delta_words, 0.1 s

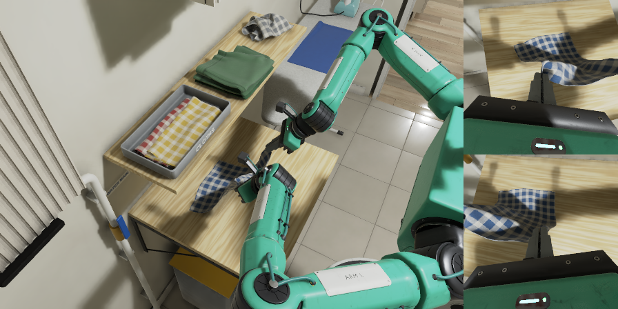R 117 917 791, -60 79 13, 20 0 98, 2. L 24 914 632, -40 79 47, 77 1 64, 2. Base. Camera 1110, -1 77 64, 100 1 0

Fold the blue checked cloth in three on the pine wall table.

R right 0 close 2 L away 1 close 2 B500500500
